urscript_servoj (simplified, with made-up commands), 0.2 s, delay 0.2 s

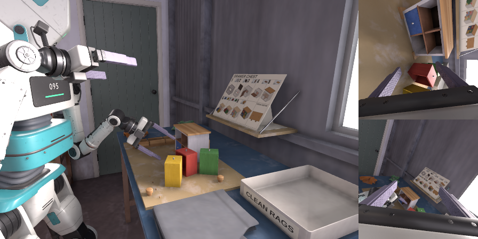R joints 42 37 -3 138 -95 66 -9, 400 -62 461, 45 89 -7, 86 -42 28, 128. L joints 2 -1 -20 128 -26 -81 -66, 514 193 110, 80 17 -58, 56 13 82, 106. Torso joints 364. Base. Camera 632 -706 448, -6 97 -22, 100 6 0
right: servoj([0.7247, 0.6458, -0.0509, 2.4147, -1.6660, 1.1438, -0.1580])
right: rq_move(0)
left: servoj([0.0408, -0.0185, -0.3411, 2.2350, -0.4531, -1.4190, -1.1456])
left: rq_move(44)
set_torso([0.364])
set_base([0.000, 0.000, 0.0000])

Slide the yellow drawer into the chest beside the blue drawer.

right: servoj([0.7225, 0.6453, -0.0504, 2.4151, -1.6661, 1.1431, -0.1596])
left: servoj([0.1721, -0.0476, -0.4365, 2.2167, -0.4060, -1.6187, -0.6218])
set_base([0.000, 0.000, 0.0003])
